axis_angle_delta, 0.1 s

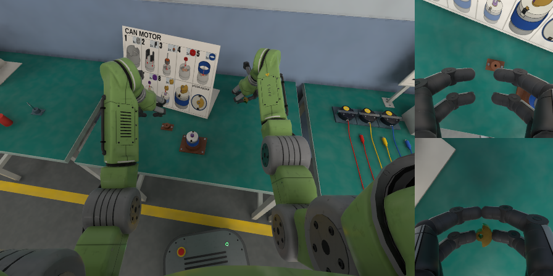R 671 -256 66, 33 6 -94, 19 -98 0, 0, tips 18 -9 130, 18 4 130, -18 17 131, -18 -18 130. L 585 129 141, 36 -5 -93, -13 -99 0, 22, tips 19 19 130, 18 -19 130, -18 -19 130, -18 19 130. Base. Camera 103 -11 692, 52 -8 -85, -15 -99 0

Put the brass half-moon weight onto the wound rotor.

right position: -3.1 4.5 2.5; rotation: 0.05 0.21 -0.98 2.6; thumb: 0.0 0.1 -0.1; index: 0.0 -0.3 -0.1; middle: 0.0 -0.4 -0.1; ring: 0.0 0.3 -0.1
left position: 0.0 0.0 0.0; rotation: -0.18 -0.98 0.05 0.1; gripper: 2.2; thumb: 0.0 0.0 0.0; index: 0.0 0.0 0.0; middle: 0.0 0.1 0.0; ring: 0.0 0.0 0.0
base: 0.0 0.0 0.0
